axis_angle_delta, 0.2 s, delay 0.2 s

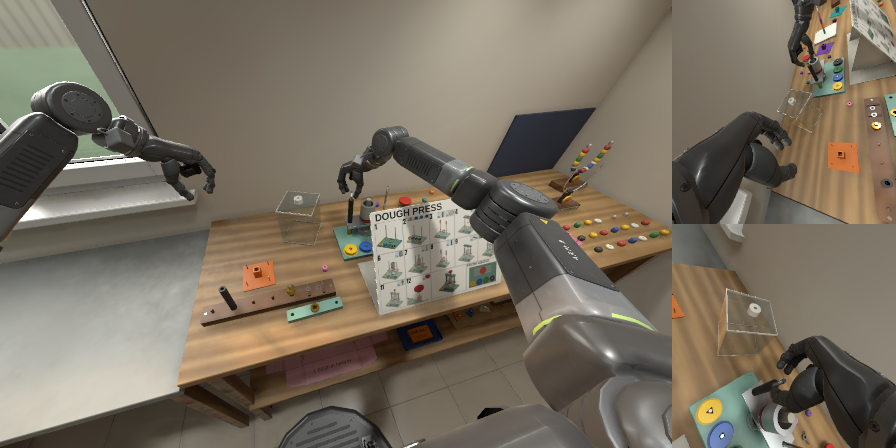R 659 -228 211, -1 2 -100, 87 50 0, 29, tips 15 25 125, 24 69 125, 6 68 125, -10 41 64, -22 40 56. L 588 175 333, 0 0 -100, -58 82 0, 27, tips 15 -26 125, 24 -68 125, 6 -68 125, -10 -40 66, -21 -39 59. Base. Head -15 42. Camera 78 -22 634, 71 -19 -68, -26 -97 0

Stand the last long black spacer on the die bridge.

right position: -4.2 8.1 0.9; rotation: -0.96 0.18 -0.20 0.6; gripper: 2.9; thumb: 0.0 0.0 0.0; index: 0.0 -0.1 0.0; middle: 0.0 0.0 0.0; ring: 0.0 0.0 0.2; little: 0.1 0.0 0.4
left position: 0.0 0.0 0.0; rotation: -0.99 -0.14 0.03 0.1; gripper: 2.7; thumb: 0.0 0.0 0.0; index: 0.0 0.0 0.0; middle: 0.0 0.0 0.0; ring: 0.0 0.0 0.0; little: 0.0 0.0 -0.1
base: 0.0 0.0 0.0
